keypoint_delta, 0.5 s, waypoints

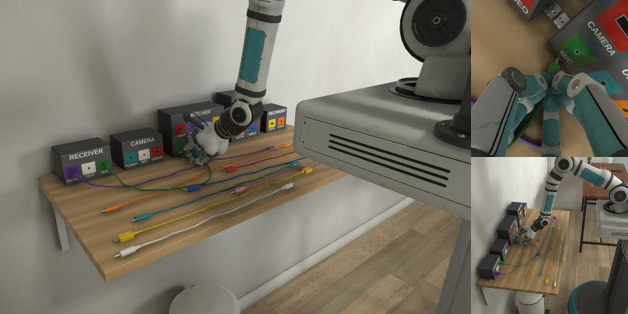R -125 399 992, -62 66 42, 71 24 67, 4, tips 0 -10 145, 4 -1 144, 7 8 145, -3 9 145, -8 -5 145. Base. Camera 1336, 0 38 93, 100 -1 0

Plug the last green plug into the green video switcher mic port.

R502489497486496487514505514t500524484i472509475m481475475r517473474l530512474 B500500500
